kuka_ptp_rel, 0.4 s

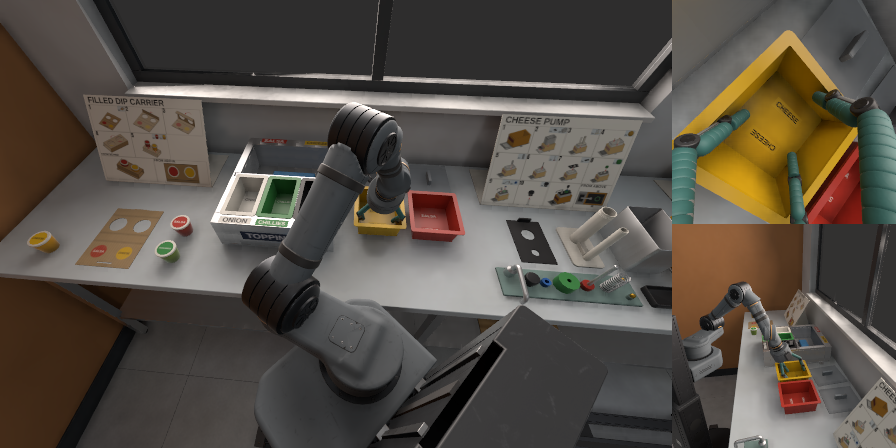R joints -19 99 42 108 51 19 1, 356 -399 29, 29 -30 -91, 61 -67 42, 116. Torso joints 732. Base. Head -42 52. Camera -4 118 739, 46 -41 -79, -67 -74 0

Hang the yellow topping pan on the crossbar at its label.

PTP_REL {A1 7.41, A2 -8.05, A3 -8.22, A4 5.23, A5 -8.15, A6 1.83, A7 8.14}
GRIP(118.3)
